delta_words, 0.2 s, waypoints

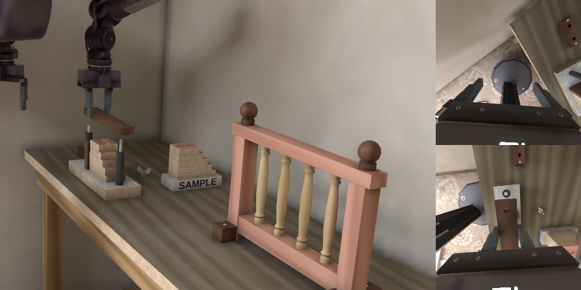R -312 345 1673, 0 100 0, 85 0 53, 39. L -611 361 1768, 0 100 0, 99 -1 -12, 110. Base. Camera 540, 2 24 97, 100 -7 0

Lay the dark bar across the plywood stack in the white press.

R right 0 tipaway 0 close 39 L right 0 B500500500
